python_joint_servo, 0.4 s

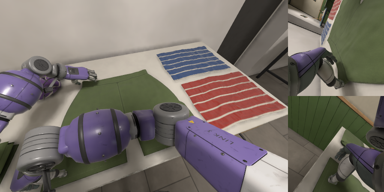R joints 81 -17 -93 95 55 -64 1, 180 300 838, 0 0 -100, -32 95 0, 65, tips 15 7 125, 21 87 126, 4 88 125, -12 88 121. L joints 63 47 -26 79 78 -60 -78, 612 317 842, 44 14 -88, -31 95 0, 67, tips 15 -6 124, 21 -88 126, 4 -87 125, -12 -88 121. Torso joints 407. Base. Head 0 52. Camera 170 0 1279, 62 0 -79, 0 -100 0
right.servo_j([1.421, -0.302, -1.618, 1.658, 0.952, -1.113, 0.026])
right.gripper.move(0.065)
right.move_thumb(0.015, 0.007, 0.125)
right.move_index(0.021, 0.087, 0.126)
right.move_middle(0.004, 0.088, 0.125)
right.move_ring(-0.012, 0.088, 0.121)
left.servo_j([1.094, 0.824, -0.453, 1.376, 1.369, -1.041, -1.365])
left.gripper.move(0.067)
left.move_thumb(0.015, -0.006, 0.124)
left.move_index(0.021, -0.088, 0.126)
left.move_middle(0.004, -0.087, 0.125)
left.move_ring(-0.012, -0.088, 0.121)
torso.move(0.407)
base.move(0.000, 0.000, 0.000)
head.move(0.000, 0.907)

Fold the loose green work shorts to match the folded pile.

right.servo_j([1.414, -0.300, -1.622, 1.651, 0.947, -1.105, 0.023])
right.gripper.move(0.066)
right.move_thumb(0.015, 0.006, 0.125)
left.servo_j([1.091, 0.820, -0.453, 1.367, 1.368, -1.035, -1.372])
left.gripper.move(0.066)
head.move(0.000, 0.909)
